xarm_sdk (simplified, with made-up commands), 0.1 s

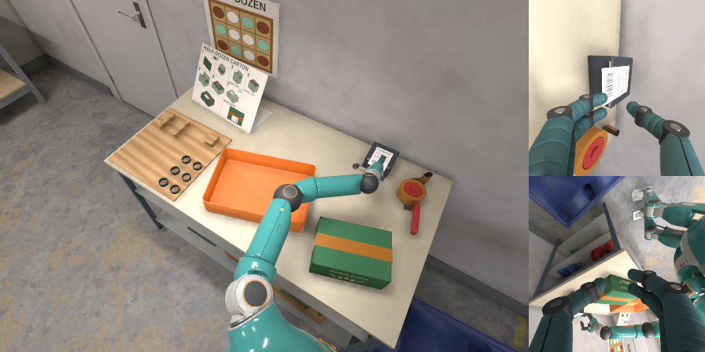R 432 -302 242, -5 56 -83, -97 16 16, 29, tips 0 -24 145, 12 23 147, -12 23 147. L 823 342 128, 81 25 -53, 50 15 85, 26, tips 0 22 146, 12 -21 147, -12 -21 147. Base. Camera 5 71 1117, 35 44 -83, 78 -63 -1
right.set_servo_cartesian([432.4, -302.2, 241.9, 169.1, 32.3, -105.1])
right.set_gripper_position(197)
right.move_thumb(0.0, -23.6, 145.2)
right.move_index(11.5, 22.8, 146.7)
right.move_middle(-11.5, 22.6, 146.7)
left.set_servo_cartesian([823.0, 342.2, 127.6, 121.7, 0.2, 106.9])
left.set_gripper_position(176)
left.move_thumb(0.0, 22.2, 145.6)
left.move_index(11.5, -20.9, 146.8)
left.move_middle(-11.5, -21.1, 146.8)
base.move(0.0, 0.0, 0.0)

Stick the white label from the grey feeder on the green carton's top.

right.set_servo_cartesian([432.2, -302.3, 241.9, 169.1, 32.3, -105.1])
right.set_gripper_position(198)
right.move_thumb(0.0, -23.0, 145.2)
right.move_index(11.5, 22.8, 146.4)
right.move_middle(-11.5, 23.0, 146.3)
left.set_servo_cartesian([829.3, 348.1, 108.6, 121.7, 0.2, 106.9])
left.move_thumb(0.0, 22.0, 145.2)
left.move_index(11.5, -21.3, 146.9)
left.move_middle(-11.5, -21.5, 146.9)
base.move(0.1, 0.2, 0.0)
